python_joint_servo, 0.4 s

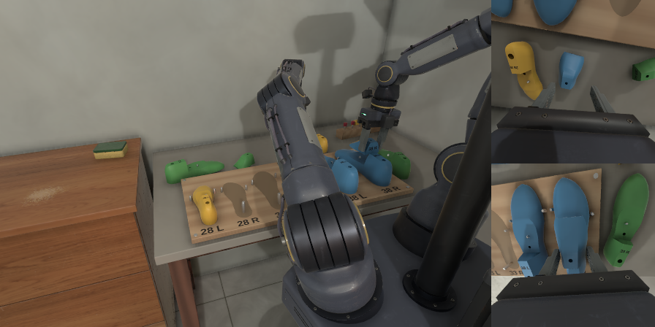R joints -5 4 -6 120 -17 55 19, 349 -237 101, 2 10 -99, -18 -98 -10, 52. L joints -26 75 25 29 -43 86 -147, 616 -109 88, 9 -3 -100, 11 99 -2, 69. Torso joints 404. Base. Camera -195 458 499, 79 -38 -49, -45 -89 -3
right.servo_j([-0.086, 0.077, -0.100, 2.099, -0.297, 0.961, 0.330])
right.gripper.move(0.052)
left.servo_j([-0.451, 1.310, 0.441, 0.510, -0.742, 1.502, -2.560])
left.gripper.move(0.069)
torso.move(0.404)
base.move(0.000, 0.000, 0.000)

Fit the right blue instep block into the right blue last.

right.servo_j([-0.069, 0.119, -0.114, 2.131, -0.306, 0.883, 0.323])
right.gripper.move(0.042)
left.servo_j([-0.492, 1.436, 0.442, 0.329, -0.759, 1.518, -2.755])
